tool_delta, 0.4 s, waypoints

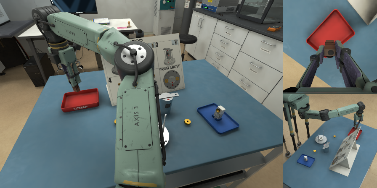R -306 348 514, 0 100 0, 88 0 -48, 25. Base. Head -9 40. Camera 489, 0 64 77, 100 0 0

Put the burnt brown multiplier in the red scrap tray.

R501499525500500500489 B500500500 E500500
